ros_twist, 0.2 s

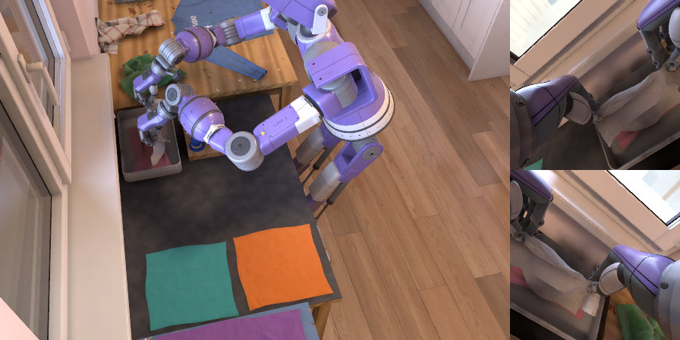R 595 -177 133, 6 0 -100, 100 6 6, 0, tips 16 38 125, 22 52 126, 5 50 126, -13 47 121. L 597 -13 132, 5 0 -100, -100 8 -5, 0, tips 17 -39 125, 22 -53 126, 3 -48 125, -13 -47 121. Base. Camera 519 1186 1392, -14 -61 -78, -97 23 -1

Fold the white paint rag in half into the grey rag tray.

right_twist: {linear: {x: -0.030, y: 0.016, z: 0.159}, angular: {x: 0.03, y: -0.07, z: -0.01}}
right_gripper: {position: 0.000}
right_thumb: {thumb_x: 0.000, thumb_y: 0.000, thumb_z: 0.000}
right_index: {index_x: 0.000, index_y: 0.000, index_z: 0.000}
right_middle: {middle_x: 0.000, middle_y: 0.000, middle_z: 0.000}
right_ring: {ring_x: 0.000, ring_y: 0.000, ring_z: 0.000}
left_twist: {linear: {x: -0.030, y: 0.020, z: 0.159}, angular: {x: -0.02, y: -0.06, z: 0.00}}
left_gripper: {position: 0.000}
left_thumb: {thumb_x: 0.000, thumb_y: 0.000, thumb_z: 0.000}
left_index: {index_x: 0.000, index_y: 0.000, index_z: 0.000}
left_middle: {middle_x: 0.000, middle_y: 0.000, middle_z: 0.000}
left_ring: {ring_x: 0.000, ring_y: 0.000, ring_z: 0.000}
cmd_vel: {linear: {x: 0.000, y: 0.000}, angular: {z: 0.00}}
